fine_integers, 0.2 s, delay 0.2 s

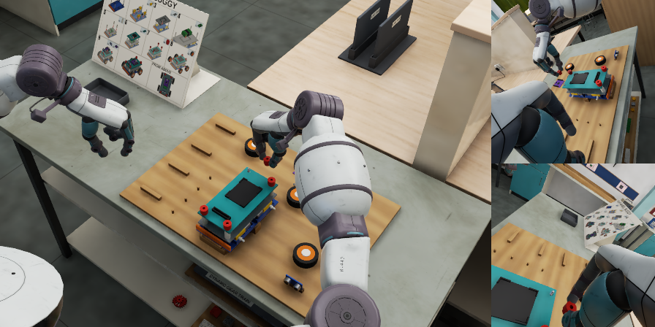R 901 2 923, 0 5 -100, 21 98 5, 5, tips 21 38 154, 25 71 155, 9 55 79. L 643 261 992, -1 2 -100, -69 72 2, 14, tips 21 -34 153, 23 -82 155, 9 -55 93. Base. Camera 111 -545 1905, 54 42 -72, 61 -79 0
90067,174,92349,-3240,-31210,-723,512,2096,3753,15354,2484,7086,15534,893,5523,7934,64319,26087,99239,-11728,29130,338,1403,2112,-3412,15298,2290,-8241,15490,893,-5469,9266,0,0,0

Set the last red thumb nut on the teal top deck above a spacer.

87592,4246,91351,-812,-31234,-784,0,2289,4933,15068,2613,6104,15156,894,5524,7921,64306,26085,99140,-11730,29137,336,1422,2101,-3424,15298,2267,-8256,15501,891,-5467,9273,-2,-11,-3
